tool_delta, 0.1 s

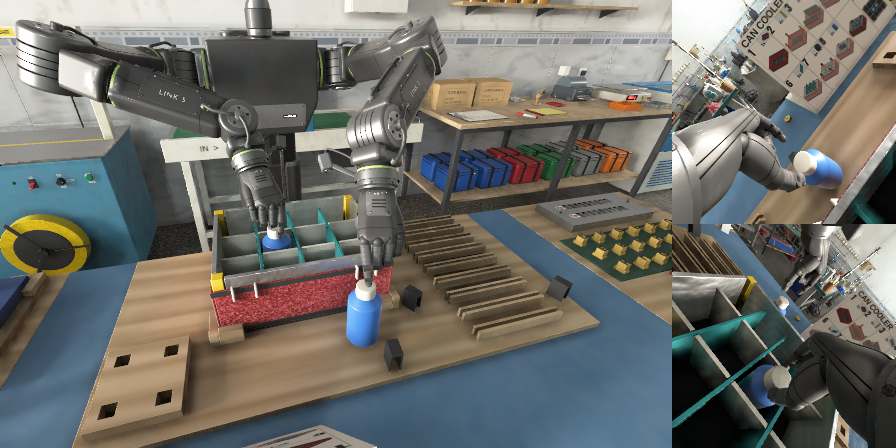R -112 337 529, 2 100 2, 52 1 -85, 15, tips 12 20 104, 12 58 105, 5 37 53, -9 35 47, -18 35 43. L 51 315 391, 0 100 1, -1 -1 100, 31, tips 13 -9 105, 13 -69 106, 5 -37 62, -8 -34 55, -18 -33 50. Base. Camera 482, 1 52 85, 100 -1 0

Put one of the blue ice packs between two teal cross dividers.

R500500499500500500485t502522493i504478493m500500500r500500500l501499501 L498501518501501499500t500500500i500500500m500500500r500500500l500500500 B500500500
